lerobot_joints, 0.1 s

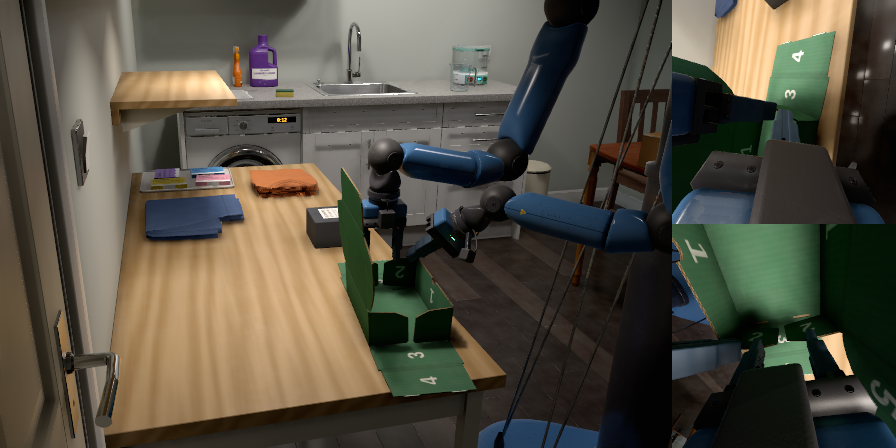R joints -13 15 88 0 -103 -76, 521 -114 86, 1 0 -100, 100 -2 1, 60. L joints -44 -6 100 -11 -44 -53, 450 -103 88, 64 -43 -64, -70 1 -71, 0. Torso joints 746. Base. Camera 881 1118 626, -19 -92 -34, -98 20 1
{"right_j1.pos": -13.0, "right_j2.pos": 15.5, "right_j3.pos": 88.1, "right_j4.pos": -0.2, "right_j5.pos": -102.9, "right_j6.pos": -76.0, "right_grip.pos": 64, "left_j1.pos": -44.3, "left_j2.pos": -6.0, "left_j3.pos": 99.9, "left_j4.pos": -11.0, "left_j5.pos": -44.4, "left_j6.pos": -52.9, "left_grip.pos": 0, "t1.pos": 745.7, "forward.pos": 0.0, "left.pos": 0.0, "turn_left.pos": 0.0}

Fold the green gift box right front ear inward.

{"right_j1.pos": -13.0, "right_j2.pos": 15.5, "right_j3.pos": 87.1, "right_j4.pos": 0.1, "right_j5.pos": -102.6, "right_j6.pos": -74.9, "right_grip.pos": 63, "left_j1.pos": -44.4, "left_j2.pos": -6.0, "left_j3.pos": 99.7, "left_j4.pos": -11.2, "left_j5.pos": -44.4, "left_j6.pos": -52.6, "left_grip.pos": 0, "t1.pos": 745.4, "forward.pos": 0.0, "left.pos": -0.1, "turn_left.pos": 0.0}
